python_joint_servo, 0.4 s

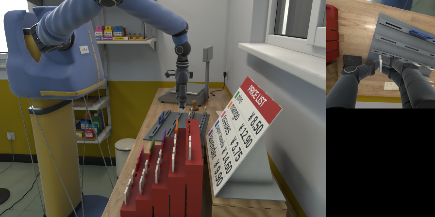R joints 113 33 -118 111 -65 15 62, 720 -130 208, -2 7 -100, -25 96 7, 0, tips 0 -12 176, 15 10 178, -15 11 177. Torso joints 833. Base. Camera 950 -1421 586, -23 92 -30, 97 24 -1
arm.servo_j([1.977, 0.574, -2.063, 1.932, -1.141, 0.254, 1.075])
arm.gripper.move(0.000)
arm.move_thumb(0.000, -0.012, 0.176)
arm.move_index(0.015, 0.010, 0.178)
arm.move_middle(-0.015, 0.011, 0.177)
torso.move(0.833)
base.move(0.000, 0.000, 0.000)

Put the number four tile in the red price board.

arm.servo_j([2.008, 0.678, -2.067, 1.924, -1.187, 0.263, 1.259])
arm.move_thumb(0.000, 0.013, 0.162)
arm.move_index(0.015, -0.008, 0.169)
arm.move_middle(-0.015, -0.007, 0.169)
